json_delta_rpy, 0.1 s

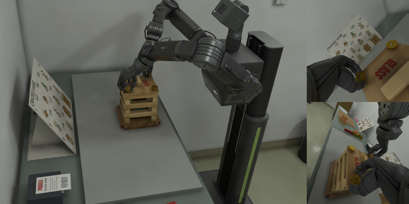R 402 -102 1060, -1 -2 -100, 58 82 -2, 32, tips 13 17 104, 21 62 106, 5 62 105, -8 33 52, -18 33 46. L 526 20 1057, -1 1 -100, -99 11 1, 21, tips 12 -23 104, 20 -57 105, 5 -56 105, -8 -34 52, -17 -33 47. Base. Camera 770 1274 1788, -24 -82 -53, -97 25 5

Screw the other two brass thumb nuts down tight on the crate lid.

{"right": {"position": {"x": -0.4, "y": 0.1, "z": 0.8}, "rotation": {"roll": 0.3, "pitch": 0.1, "yaw": 11.0}, "thumb": {"thumb_x": -1.1, "thumb_y": -0.1, "thumb_z": 0.0}, "ring": {"ring_x": 0.0, "ring_y": -0.3, "ring_z": 1.1}}, "left": {"position": {"x": 0.3, "y": 0.4, "z": -0.3}, "rotation": {"roll": 0.0, "pitch": 0.1, "yaw": -11.9}, "grip": 0.07, "ring": {"ring_x": -1.0, "ring_y": 0.1, "ring_z": -0.9}, "little": {"little_x": -0.5, "little_y": 0.0, "little_z": -1.5}}}
